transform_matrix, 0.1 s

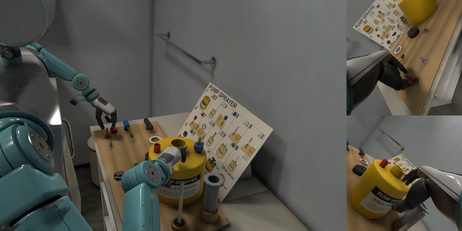R 422 -49 166, 41 32 -85, 67 53 52, 70, tips 15 4 124, 24 89 125, 7 89 126. L 313 435 67, 0 0 -100, -88 48 0, 13, tips 15 -27 124, 15 -66 126, 6 -44 74. Base. Camera 143 -644 696, 36 81 -47, 92 -39 5
right matrix: -0.619 0.669 0.412 0.422 0.785 0.528 0.323 -0.049 -0.002 0.523 -0.852 0.166; gripper: 0.070; thumb: 0.015 0.004 0.124; index: 0.024 0.089 0.125; middle: 0.007 0.089 0.126
left matrix: -0.482 -0.876 0.001 0.313 -0.876 0.482 0.000 0.435 0.000 -0.001 -1.000 0.067; gripper: 0.013; thumb: 0.015 -0.027 0.124; index: 0.015 -0.066 0.126; middle: 0.006 -0.044 0.074
base: 0.000 0.000 0.000

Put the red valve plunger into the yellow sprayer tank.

right matrix: -0.619 0.669 0.412 0.422 0.785 0.528 0.323 -0.050 -0.002 0.523 -0.852 0.166; gripper: 0.069; thumb: 0.015 0.005 0.124; middle: 0.007 0.089 0.125
left matrix: -0.482 -0.876 0.001 0.312 -0.876 0.482 0.001 0.434 -0.002 -0.001 -1.000 0.064; index: 0.015 -0.066 0.125
